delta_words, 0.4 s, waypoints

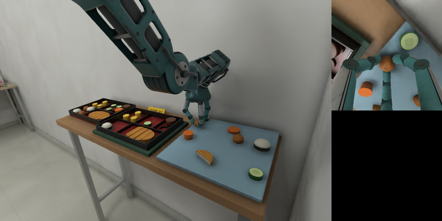R 106 317 630, 0 100 0, 89 0 -45, 30, tips 0 -22 153, 20 11 153, -21 12 153. Base. Camera 345, -3 38 92, 100 9 0

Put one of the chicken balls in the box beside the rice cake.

R up 12 tipaway 0 close 15t500503499i495497498m505497497 B500500499
